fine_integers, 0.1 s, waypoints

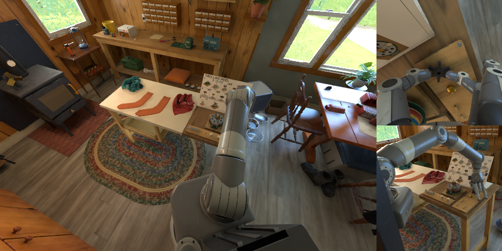R 605 -456 14, 0 1 -100, -93 -37 0, 30, tips 0 -30 158, 30 107 171, 0 24 161, -30 107 171. Base. Camera 12 137 894, 59 -16 -79, -26 -97 0
60503,-45591,1368,-25929,17646,44,3048,0,-2968,15811,3034,10727,17063,0,2410,16055,-3034,10695,17063,0,0,0

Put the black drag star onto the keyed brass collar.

60696,-45031,4531,-27055,15874,32,1597,0,-2396,15590,3034,10268,17280,0,1587,15612,-3034,9973,17439,88,-2,6
